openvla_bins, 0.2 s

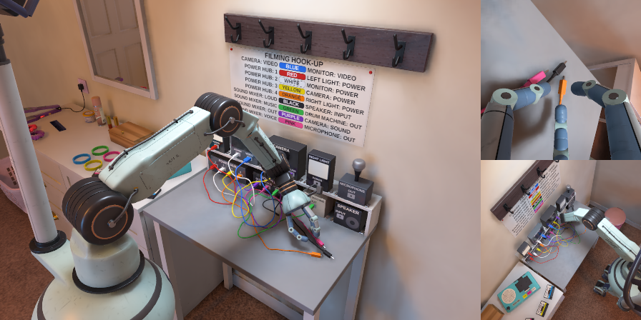R 229 239 1174, 43 88 -20, -56 8 -83, 32, tips 0 -24 147, 21 12 146, -21 12 146. Base. Camera 863, -4 -86 -51

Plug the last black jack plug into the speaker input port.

129 129 127 127 126 128 55 128 130 128 126 127 128 130 127 128 128 128 128
